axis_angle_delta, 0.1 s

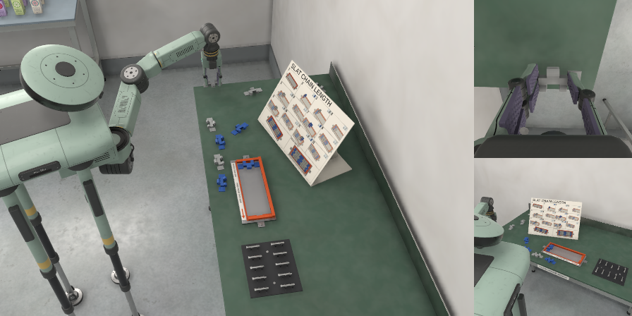R 762 320 942, 1 0 -100, -96 28 0, 42. Base. Camera 70 -1339 2349, 30 61 -73, 90 -44 -1

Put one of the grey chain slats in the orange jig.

position: -0.6 -3.8 0.9; rotation: -0.57 0.39 -0.72 0.4; gripper: 3.4
base: 0.0 0.0 0.0
